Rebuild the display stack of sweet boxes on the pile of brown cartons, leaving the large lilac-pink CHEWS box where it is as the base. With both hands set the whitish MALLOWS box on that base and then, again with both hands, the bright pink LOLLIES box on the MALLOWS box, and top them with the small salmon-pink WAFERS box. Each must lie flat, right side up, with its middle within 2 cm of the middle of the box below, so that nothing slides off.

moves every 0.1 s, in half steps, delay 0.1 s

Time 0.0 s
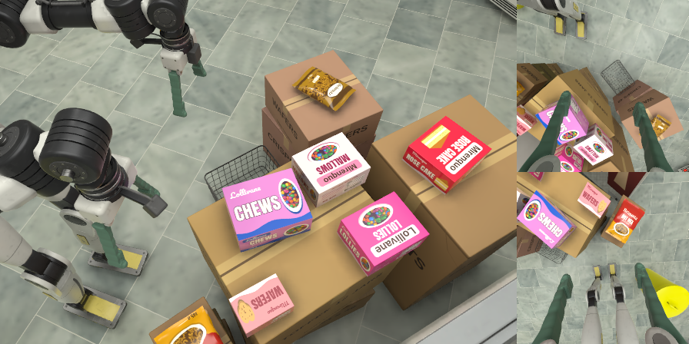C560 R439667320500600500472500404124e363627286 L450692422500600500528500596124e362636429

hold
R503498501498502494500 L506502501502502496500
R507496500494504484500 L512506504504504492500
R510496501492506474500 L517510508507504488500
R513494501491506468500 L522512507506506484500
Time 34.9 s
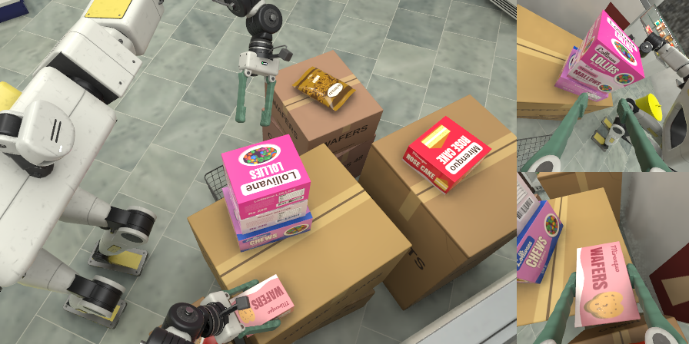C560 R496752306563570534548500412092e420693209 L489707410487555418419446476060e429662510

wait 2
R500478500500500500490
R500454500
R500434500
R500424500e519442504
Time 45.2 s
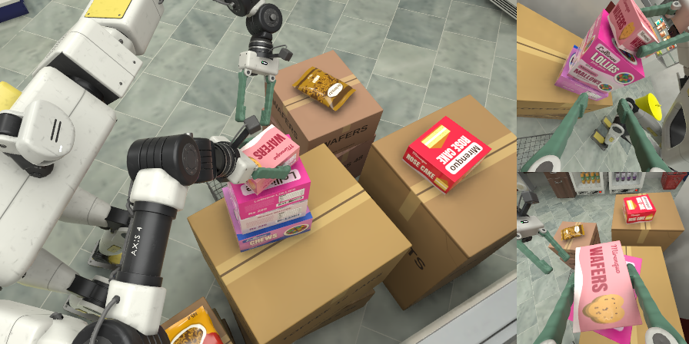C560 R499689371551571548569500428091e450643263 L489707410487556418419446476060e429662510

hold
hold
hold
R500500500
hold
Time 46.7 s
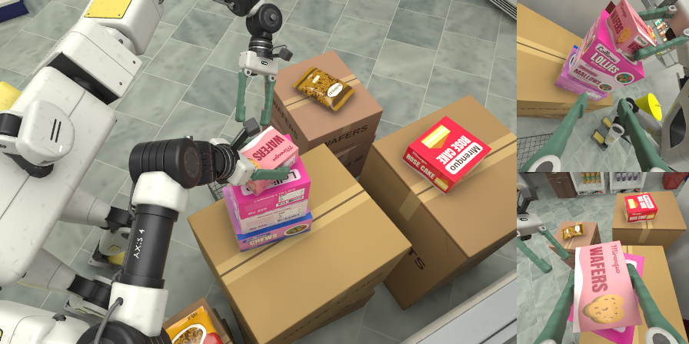C560 R499690371551571549569500428093e450645262 L489707410487556418419446476060e429662510

hold
hold
hold
R499498498
R493480490
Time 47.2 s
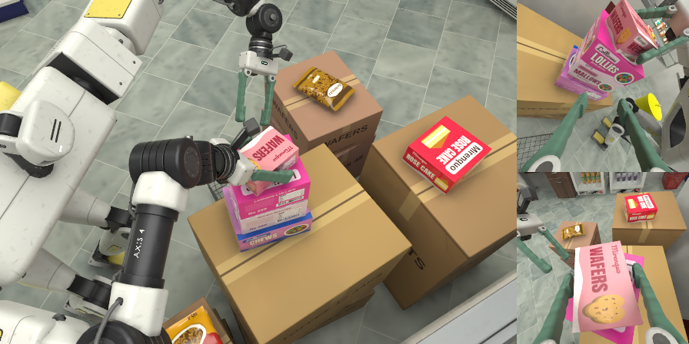C560 R499690371551571549569500428115e450645262 L489707410487556418419446476060e429662510

R488458482
R489434481
R497420485
R510416493
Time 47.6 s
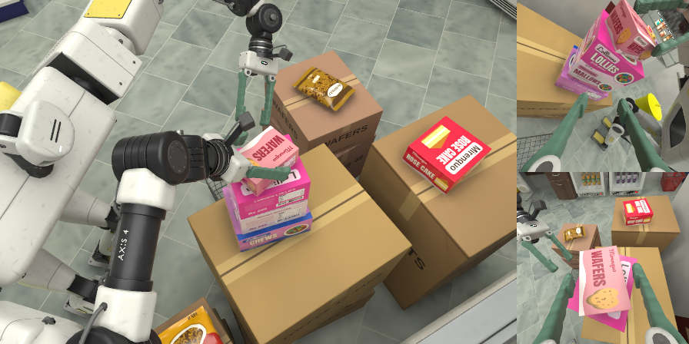C560 R497679368551571549569500428115e448640260 L489707410487556418419446476060e429662510

R519424499e483450514
R522436504e484456516
R521450506
R512472504502502499500
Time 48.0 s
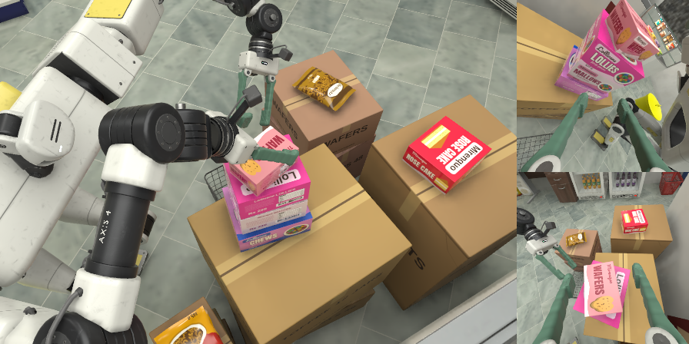C560 R501664368550571549569500428115e445630263 L489707410487556418419446476060e429662510

R506490501
hold
hold
hold
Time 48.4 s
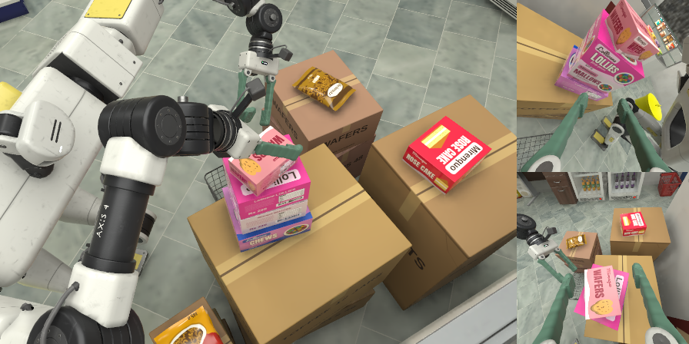C560 R502661368551571549569500428115e444628264 L489707410487556418419446476060e429662510

hold
hold
hold
hold
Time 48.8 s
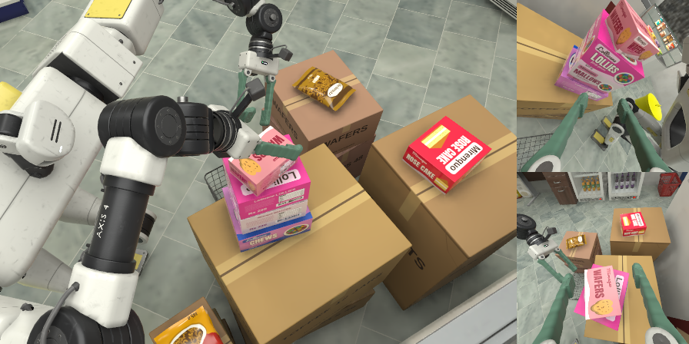C560 R502661368551570549569500427115e444628264 L489707410487556418419446476060e429662510

hold
hold
hold
hold
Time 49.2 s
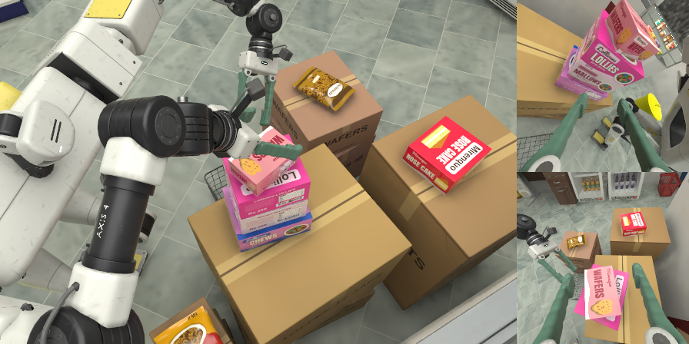C560 R502661368551570549569500427115e444628264 L489707410487556418419446476060e429662510

done
